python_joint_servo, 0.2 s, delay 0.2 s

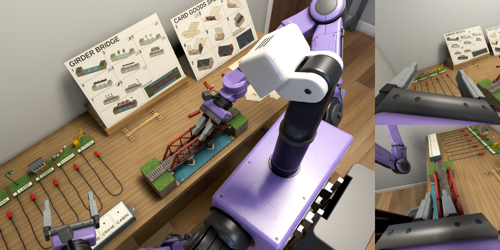R joints 150 47 21 140 18 -16 84, 365 -53 148, 11 80 -59, 99 -14 0, 25. L joints 21 0 -125 138 22 129 -101, 429 382 282, 90 -43 -9, -43 -83 -36, 94. Torso joints 738. Base. Camera -26 335 964, 45 -39 -81, -74 -66 -9
right.servo_j([2.621, 0.819, 0.368, 2.440, 0.317, -0.288, 1.465])
right.gripper.move(0.025)
left.servo_j([0.360, 0.000, -2.187, 2.408, 0.388, 2.249, -1.761])
left.gripper.move(0.094)
torso.move(0.738)
base.move(0.000, 0.000, 0.000)

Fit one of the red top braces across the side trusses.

right.servo_j([2.984, 0.859, 0.230, 2.452, 0.248, -0.555, 1.816])
right.gripper.move(0.040)
left.servo_j([0.360, -0.001, -2.190, 2.408, 0.385, 2.247, -1.760])
